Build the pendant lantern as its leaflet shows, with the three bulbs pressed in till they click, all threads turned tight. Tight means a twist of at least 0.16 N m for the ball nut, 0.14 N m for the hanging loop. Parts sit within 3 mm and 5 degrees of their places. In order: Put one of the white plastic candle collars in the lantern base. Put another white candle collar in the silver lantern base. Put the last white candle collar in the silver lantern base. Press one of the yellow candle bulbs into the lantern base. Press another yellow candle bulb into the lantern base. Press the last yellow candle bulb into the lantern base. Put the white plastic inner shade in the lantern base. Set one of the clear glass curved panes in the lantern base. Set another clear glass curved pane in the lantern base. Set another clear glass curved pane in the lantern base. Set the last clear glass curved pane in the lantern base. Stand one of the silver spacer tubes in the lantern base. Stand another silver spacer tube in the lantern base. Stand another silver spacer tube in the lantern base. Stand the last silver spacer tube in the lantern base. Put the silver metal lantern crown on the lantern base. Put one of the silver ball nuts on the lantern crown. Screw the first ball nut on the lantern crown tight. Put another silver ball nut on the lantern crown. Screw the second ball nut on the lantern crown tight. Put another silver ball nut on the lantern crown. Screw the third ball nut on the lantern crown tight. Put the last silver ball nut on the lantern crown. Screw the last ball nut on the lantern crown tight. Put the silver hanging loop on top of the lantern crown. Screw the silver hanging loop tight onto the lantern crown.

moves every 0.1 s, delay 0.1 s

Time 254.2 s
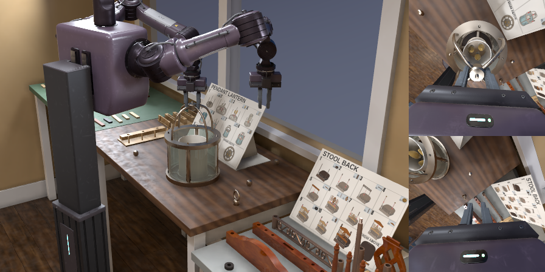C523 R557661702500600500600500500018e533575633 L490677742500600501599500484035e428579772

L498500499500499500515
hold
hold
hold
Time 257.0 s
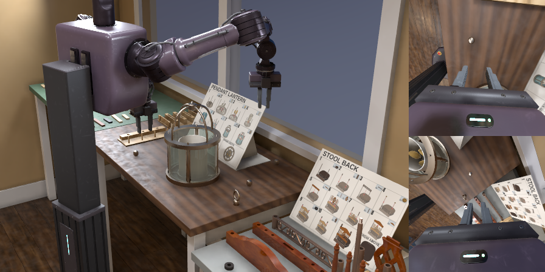C523 R556661702500600500600500500018e533575633 L434722784500600500583500555042e374609792

L476538517501491500500e489522496
L483531512501493499500e499513498
L490522506500496499500e504510499
L496510502
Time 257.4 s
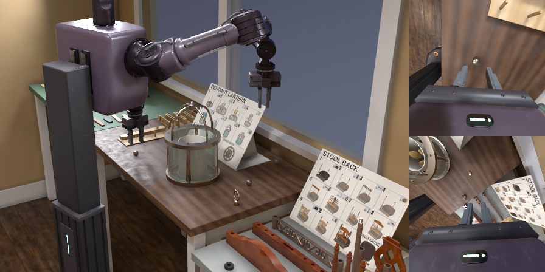C523 R556661702500600500600500500018e533575633 L425737791500600500576500565042e371616791

hold
L500499499
hold
hold
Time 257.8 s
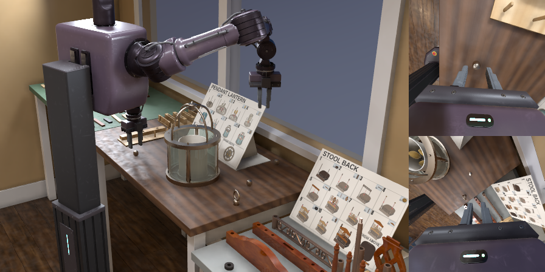C523 R557661702500600500600500500018e533575633 L425739791501600500576499565042e371616791

L500510498500500501500
L500519497
L499521498
L499518499
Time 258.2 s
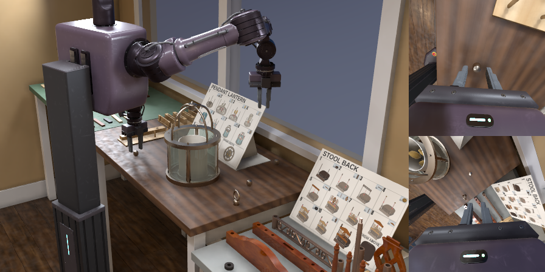C523 R557661702500600500600500500018e533575633 L425745791500600500576500565042e374619791

L499511499
hold
hold
L499499499500500500460
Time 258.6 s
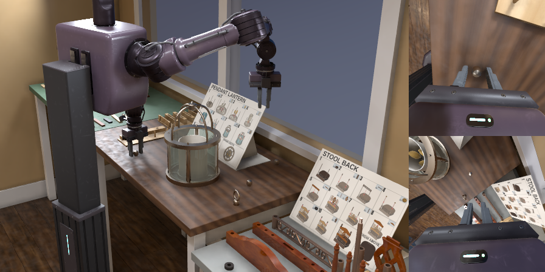C523 R556661702500600500600500500018e533575633 L425749791500600500576500565042e376622790

L499499499500500500460
L499499500500500500460
hold
L500499500500500500465
hold
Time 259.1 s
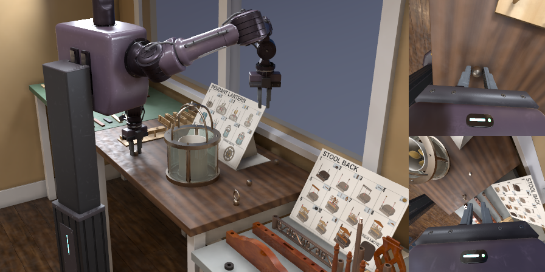C523 R557661702500600500600500500018e533575633 L425749791500600500576500565023e376622790

hold
L499499499
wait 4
L503485495501498500500
L508469490501496500500
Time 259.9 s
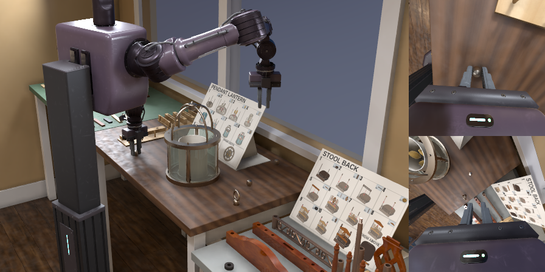C523 R557661702500600500600500500018e533575633 L425748791499600500575501566022e375621791

L514461482500493500500e499485503
L519461476499490500500e506487503
L524462473500488500500e512490503
L526464471500488501500e517493503
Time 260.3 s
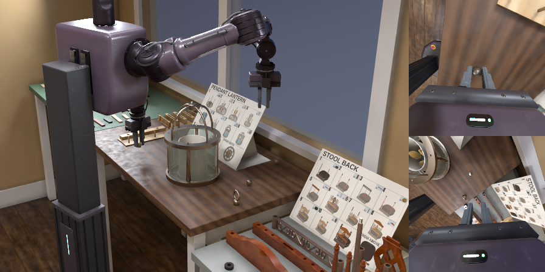C523 R556661702500600500600500500018e533575633 L431733784500600500568500573022e374616791

L526464471500488501500e523493502
L526465471500487500500
L526465470499486500500
L525465470499487500500
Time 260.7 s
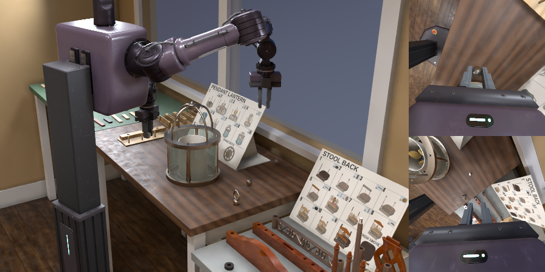C523 R557661702500600500600500500018e533575633 L443717771500600501553499585022e382612792

L525465470500487500500e533488498
L526467469500486500500e539479496
L528471468500486500500e544473493
Re500500504 L527477469500486500500e543474489
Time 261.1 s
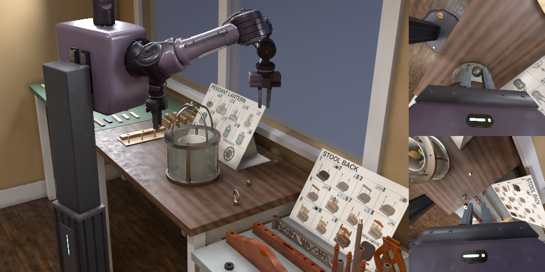C523 R557661702500600500600500500018e533575633 L455702758500600500534500594022e395606792

L522490475500489500500e534483489
L514501483499492500500e524497490
L506503491e512501495
L500501498e503501499
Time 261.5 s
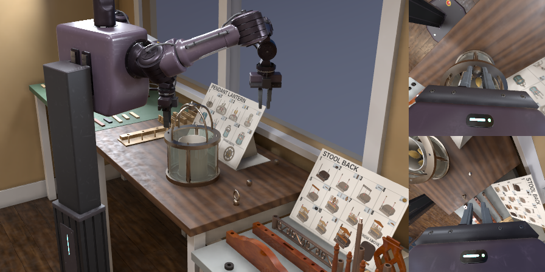C523 R557662702500600500600500500018e533575633 L465697746499600500517500598022e411599787

hold
L498500500500499500500
hold
hold
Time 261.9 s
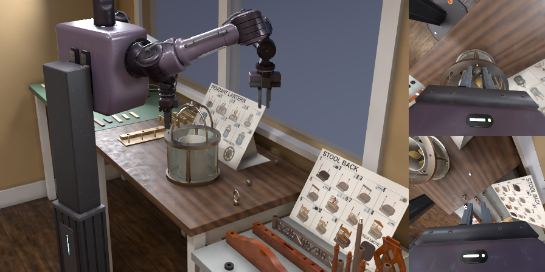C523 R556661702500600500600500500018e533575633 L465697746499600500516500599022e412599786

hold
hold
hold
hold
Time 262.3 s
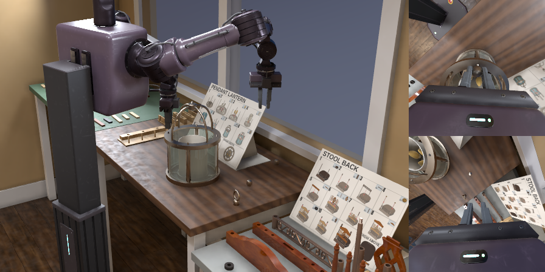C523 R557661702500600500600500500018e533575633 L466697746499600500516500599022e412599786

L498499501
L498500501
hold
hold
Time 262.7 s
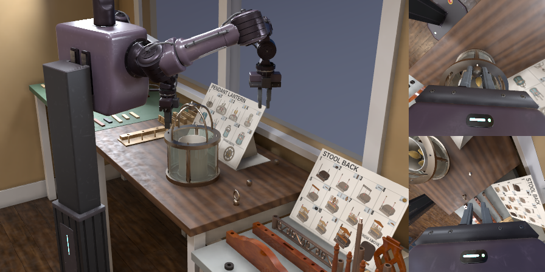C523 R557661702500600500600500500018e533575633 L465698746499600500516500599022e411599787

L498499500
hold
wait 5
L499501499500489500500
L498502499501477500500
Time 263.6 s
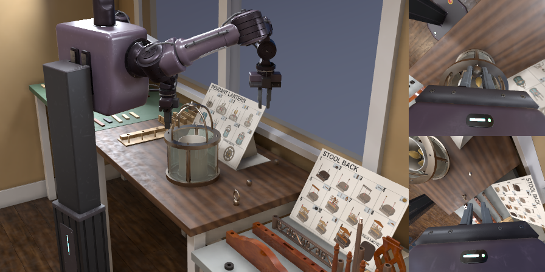C523 R557661702500600500600500500018e533575633 L465698746499600500514500599022e411599787

L498503500501469500500
L499503499500465499500
L498503499500465499500e498507501
L498503499500468500500
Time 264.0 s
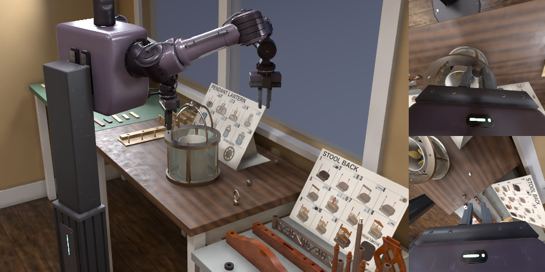C523 R557661702500600500600500500018e533575633 L466699746500600500465500594022e411604787

L498504499500477500500
L499504500500486500500
L499504500
L498505499500498499500
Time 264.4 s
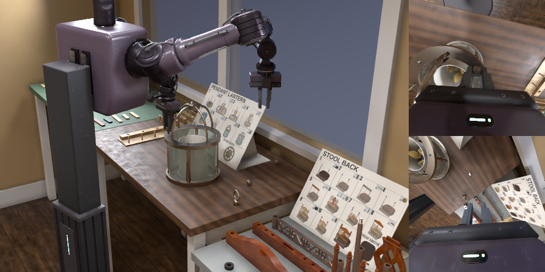C523 R557661702500600500600500500018e533575633 L465701746499600500438499579022e411606787

L498503500
hold
hold
L498501499500525500500
L498501499500550500500e506489498
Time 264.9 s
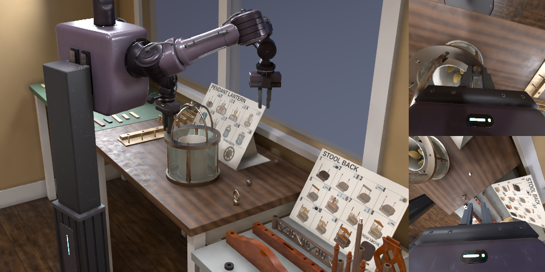C523 R557661702500600500600500500018e533575633 L465702746500600500437500578022e410607787

L498501499500559500500
L498501499500559500500
L498501499500559500500e506487497
L498501499500559500500
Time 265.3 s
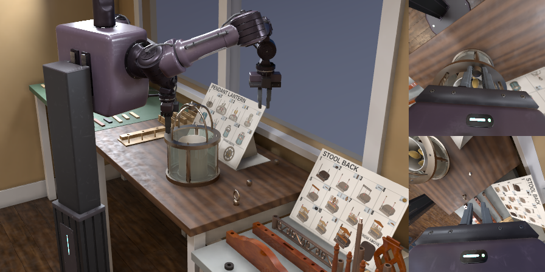C523 R557661702500600500600500500018e533575633 L465702746500600500514500599022e412602786

L499501499500559500500e507485496
L499501499500559500500
L499501499500559500500
L499501499500559500500e508485494
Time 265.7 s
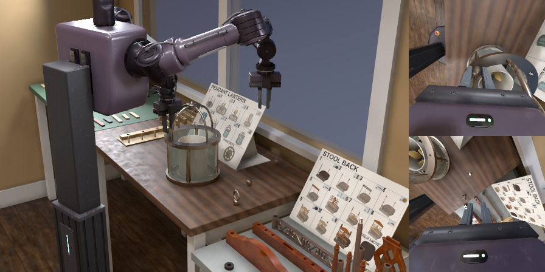C523 R557661702500600500600500500018e533575633 L465702746500600500586500550022e414596785

L498501499500559500500
L498501499500558500500
L498501499500558500500e508484492
L498501499500559500500
